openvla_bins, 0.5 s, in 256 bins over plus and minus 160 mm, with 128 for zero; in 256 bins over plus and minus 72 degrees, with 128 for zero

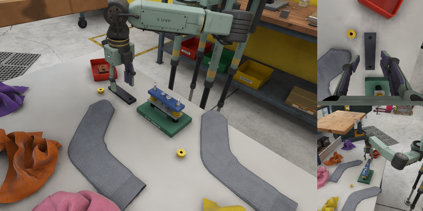R -133 -80 723, -7 75 66, 70 -43 57, 56. Base. Camera 480, 7 -75 -66

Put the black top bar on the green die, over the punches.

127 132 132 128 128 128 119 128 128 128
